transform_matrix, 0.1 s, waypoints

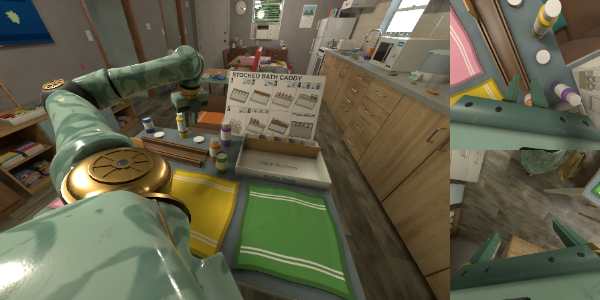R 400 -286 239, 0 0 -100, 0 100 0, 110. L 277 610 149, -4 25 -97, 99 16 0, 23. Base. Head 62 38. Camera 141 76 433, 37 70 -61, 88 -47 0
right matrix: -1.000 -0.001 -0.001 0.400 -0.001 1.000 0.000 -0.286 0.001 0.000 -1.000 0.239; gripper: 0.110
left matrix: -0.159 0.987 -0.037 0.277 0.955 0.163 0.249 0.610 0.252 0.004 -0.968 0.149; gripper: 0.023
base: 0.000 0.000 0.000
head: 1.084 0.662

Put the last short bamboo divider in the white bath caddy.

right matrix: -1.000 -0.001 -0.001 0.400 -0.001 1.000 0.000 -0.286 0.001 0.000 -1.000 0.238
left matrix: -0.310 0.948 -0.077 0.209 0.914 0.319 0.250 0.654 0.262 0.007 -0.965 0.144
head: 1.070 0.662
